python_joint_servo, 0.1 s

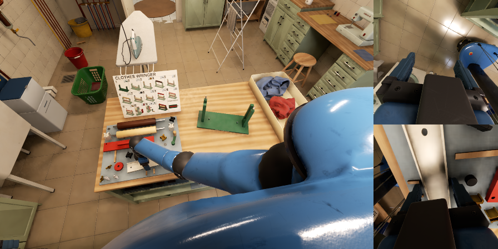R joints -32 30 41 4 -75 -49, 484 55 850, -9 2 -100, 98 -17 -9, 72. L joints 62 26 71 0 -97 -62, 322 670 981, 0 0 -100, 0 -100 0, 94. Torso joints 845. Base. Head -25 57. Camera 94 -28 1758, 50 -23 -84, -42 -91 0
right.servo_j([-0.561, 0.522, 0.711, 0.064, -1.301, -0.854])
right.gripper.move(0.072)
left.servo_j([1.082, 0.460, 1.240, -0.001, -1.700, -1.082])
left.gripper.move(0.094)
torso.move(0.845)
base.move(0.000, 0.000, 0.000)
head.move(-0.429, 0.993)

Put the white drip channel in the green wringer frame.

right.servo_j([-0.561, 0.538, 0.659, 0.065, -1.262, -0.857])
left.servo_j([1.082, 0.462, 1.236, 0.000, -1.699, -1.082])
